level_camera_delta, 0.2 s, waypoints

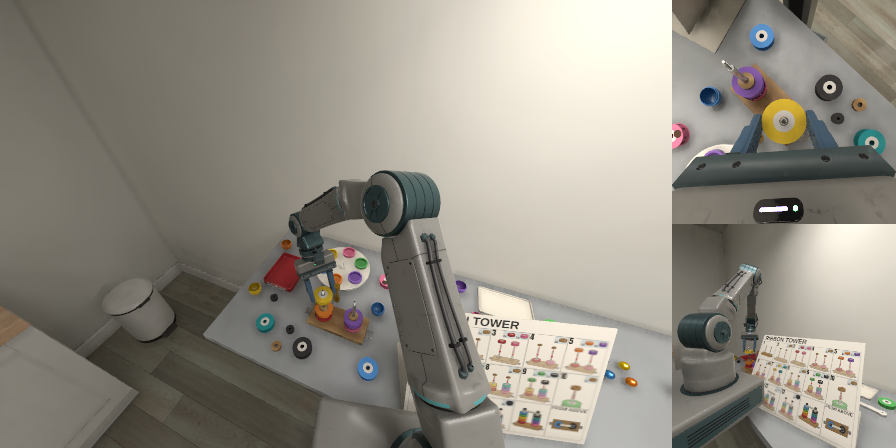R -40 641 433, 21 89 -41, -89 0 -46, 57. Base. Camera 779, 0 65 76, 100 0 0

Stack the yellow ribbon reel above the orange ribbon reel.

R500525500500500500490 B500500500
